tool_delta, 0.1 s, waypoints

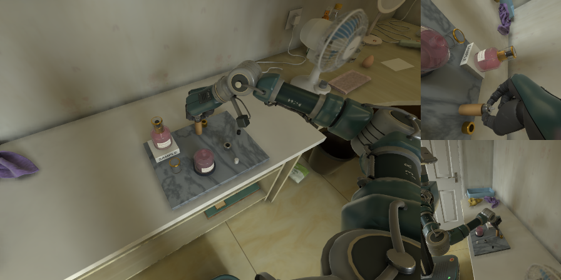R -41 452 468, -13 90 42, -98 -4 -21, 5, tips 15 34 124, 15 63 125, 6 44 72, -10 40 64, -21 39 57. Camera 541, 0 77 64, 100 0 0

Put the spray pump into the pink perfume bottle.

R480503454499500501495t501512497i501490497m500500497r500500497l501501497
